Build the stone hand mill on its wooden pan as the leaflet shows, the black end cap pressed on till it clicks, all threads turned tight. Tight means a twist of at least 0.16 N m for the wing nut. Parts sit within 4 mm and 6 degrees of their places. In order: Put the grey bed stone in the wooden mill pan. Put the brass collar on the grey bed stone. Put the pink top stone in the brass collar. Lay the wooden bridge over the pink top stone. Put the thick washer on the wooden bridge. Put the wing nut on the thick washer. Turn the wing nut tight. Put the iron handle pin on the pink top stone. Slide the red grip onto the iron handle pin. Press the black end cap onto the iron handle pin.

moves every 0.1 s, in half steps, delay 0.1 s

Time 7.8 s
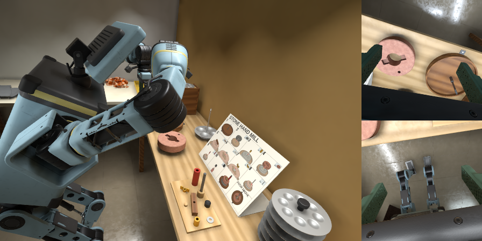C527 R492577425500600501538501408110e493544351 L460592491500600500461500592110e408553546

hold
B501501501
B503504502
B505508504
B508512506
B511515509
B514519511
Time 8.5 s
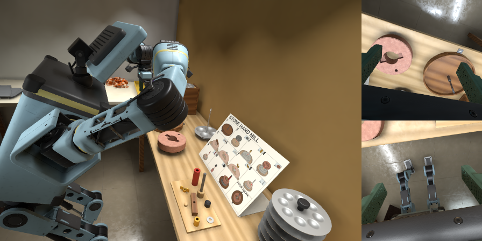C527 R493577430500600501539501408110e495544356 L459592495500600500460500592110e408553550

B516523513
B519526514
B521528516
B522531518
B523534519
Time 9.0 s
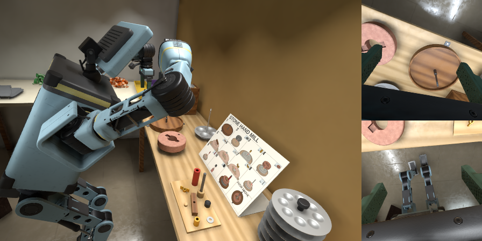C527 R495577450500600501544501410110e501544376 L459592514500600500455500589110e404553566

B525536520
B526537521
B527538521
B527539521
B528539522
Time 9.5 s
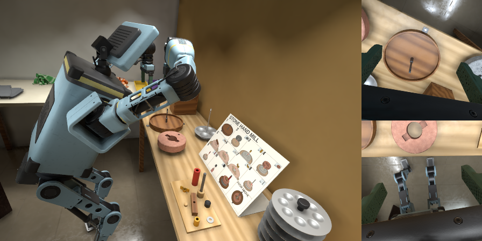C527 R497577482500600501551501414110e508544409 L455592543500600500449500586110e397553590

B528539522
B527539522
B527539522
B526537521
B525536520
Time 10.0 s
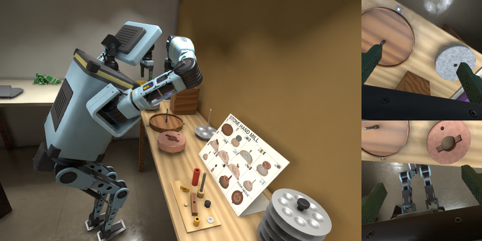C527 R496577516500600501558501418110e513544444 L449592574500600500442500581110e387553616

B523534519
B522531517
B520528516
B518525514
B516522513
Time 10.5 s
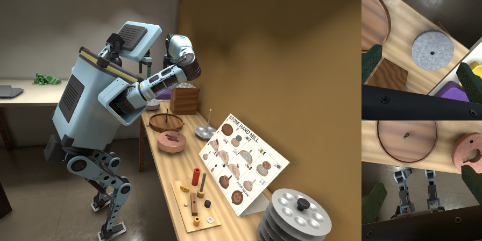C527 R492577545500600501563501422110e515544474 L442592599500600500436500577110e377553637

B514519511
B511516509
B509512507
B506508504
B503504502
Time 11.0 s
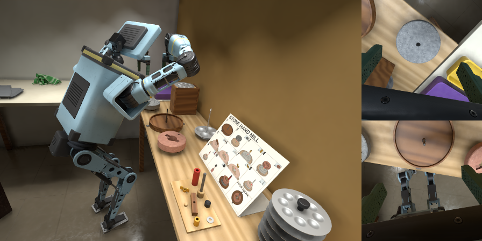C527 R490577561500600501566501425110e515544491 L437592613500600499433500574110e371553648

hold
hold
hold
hold
R498502504500498500500 L500500502500504500500
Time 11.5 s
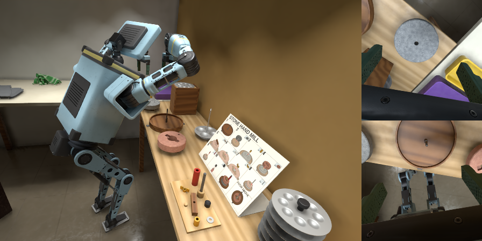C527 R490577562500600501566501425110e515544492 L437592614500600500433500574110e371553649

R489512511500482500500 L500502502500520500500
R479528521500466500500 L502504506500538500500
R462554540500460500500 L505512514500556500500
R447576555500460500500e496524566 L511522523500570500500
R440590563500464500500e491528576 L512534533500574500500
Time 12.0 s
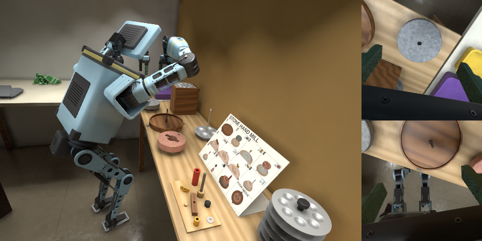C527 R485583567500600501580501440110e515547499 L438593616500600500455500589110e372556651

R438592564500466500500e487532579 L514544539502574500500
R438594564500468502500e481536583 L517552545502576500500
R438594562500470502500 L519558549500576500500
R440594563502470500500 L521562553500576500500e497542512
R440594563502468500500 L523566553500576498500e497540510
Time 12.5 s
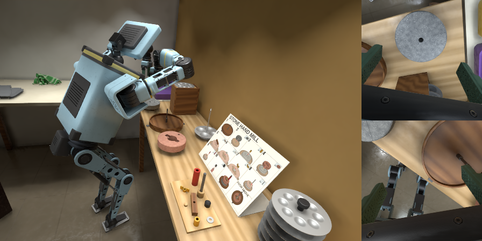C527 R469608585499600500595500468110e511556520 L442606626499600500522500597110e373567655

R440592561500466500500 L523568553500576498500e502540508
R445586557500464500500 L521566553502574500500e502538508
R455568545502468500500e476530537 L519562551502576500500e504536506
R472544530502478500500e476528531 L517558547500576498500e504532502
R487522515500488500500 L516552539500576498500e506528502
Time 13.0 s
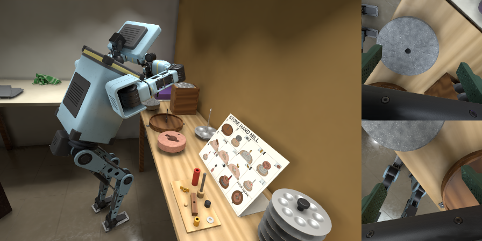C527 R454632600500600500600500499110e501568540 L447623641500600500580500560110e373578657

L514544535502572500500e504524502
L510532527502558500500e506516500
L507522516500540500500
L506508508500522498500
hold
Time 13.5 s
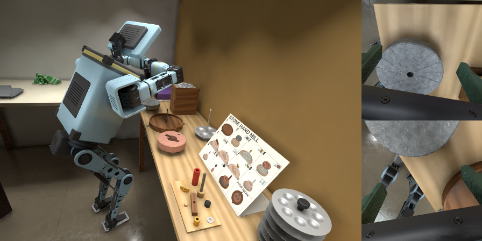C527 R452634602500600500600500504110e499571542 L451634649500600500600500507110e374583657

hold
hold
hold
R502520502 L498522498
R502546506 L498548494
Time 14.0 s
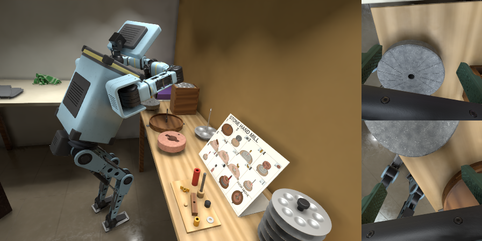C527 R453635602500600500600500504110e500571542 L451635649500600500600500503110e374584657

R503570510 L496574492
R503582512 L497586490502498500500
R501580510500502500500 L497584490e500530500
R501566510 L499568490
R501550510502500500500 L499554490
